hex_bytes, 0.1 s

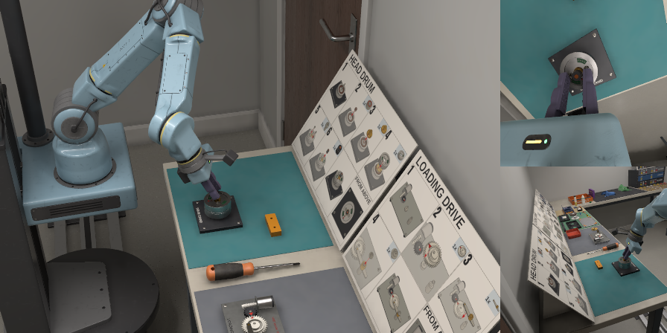R -100 1127 1413, 44 90 -3, -7 1 -100, 21. Base. Camera 2006, -1 60 80, 100 2 0

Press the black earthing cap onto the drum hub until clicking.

8178007D2800800800B3D800800800
